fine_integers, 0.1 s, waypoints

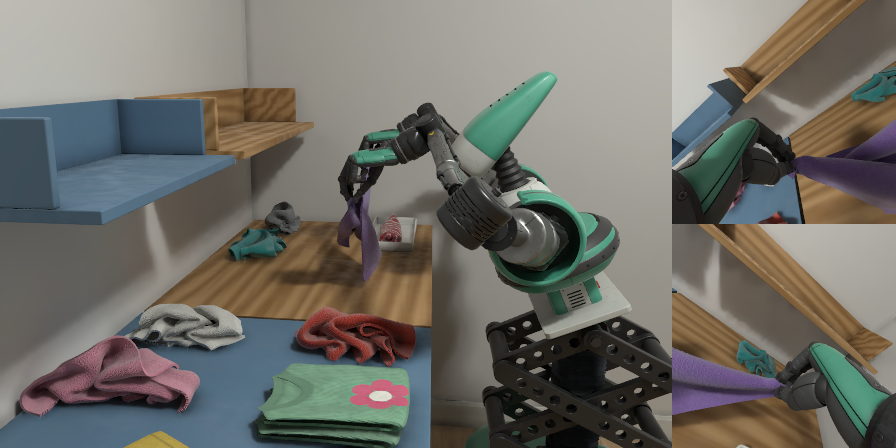R 521 -240 249, 38 0 -93, 93 0 38, 0, tips 13 38 125, 24 48 125, 5 49 125, -10 43 56, -22 42 51. L 511 138 246, 37 0 -93, -93 -1 -37, 0, tips 14 -39 125, 24 -52 126, 7 -53 126, -10 -43 56, -22 -42 51. Base. Camera 339 1505 511, 15 -96 -23, -99 -15 0
52066,-23983,24934,20141,20044,3969,0,1305,3847,12482,2386,4843,12513,550,4903,12545,-1003,4322,5585,-2176,4150,5114,51054,13780,24592,-20183,20051,-3896,0,1364,-3941,12514,2446,-5191,12596,652,-5339,12604,-998,-4342,5577,-2177,-4159,5111,0,0,0

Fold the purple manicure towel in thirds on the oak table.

52069,-23941,24984,20109,20002,4078,0,1963,7560,10557,1710,3006,11589,465,3249,11526,-1017,4292,5571,-2107,4048,5223,51094,13826,24673,-20146,19999,-4028,0,1929,-7707,10555,1859,-3309,11697,426,-3544,11573,-1011,-4370,5552,-2138,-4158,5115,-45,2,-4
